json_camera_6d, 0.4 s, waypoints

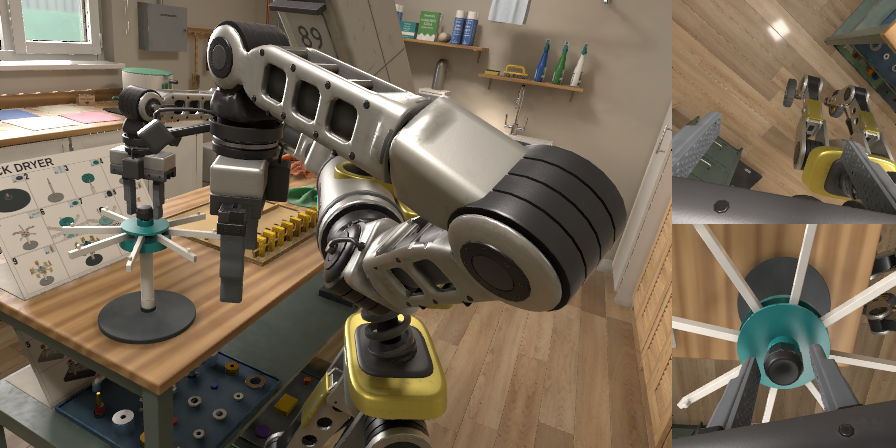R -382 -28 971, -11 92 37, 98 17 -12, 46. L -103 40 523, -11 92 37, -4 -38 93, 110. Base. Camera 631, 11 -92 -37
{"right": {"position": [-0.382, -0.028, 0.971], "rotation": [0.174, -0.350, 0.920, 0.978, 0.170, -0.120], "gripper": 0.046}, "left": {"position": [-0.103, 0.040, 0.523], "rotation": [-0.993, -0.092, -0.077, -0.036, -0.378, 0.925], "gripper": 0.110}, "base": [0.000, 0.000, 0.000]}

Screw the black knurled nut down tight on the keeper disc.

{"right": {"position": [-0.382, -0.028, 0.971], "rotation": [-0.609, -0.360, 0.707, 0.785, -0.145, 0.602], "gripper": 0.046}, "left": {"position": [-0.103, 0.040, 0.523], "rotation": [-0.993, -0.092, -0.077, -0.036, -0.378, 0.925], "gripper": 0.110}, "base": [0.000, 0.000, 0.000]}
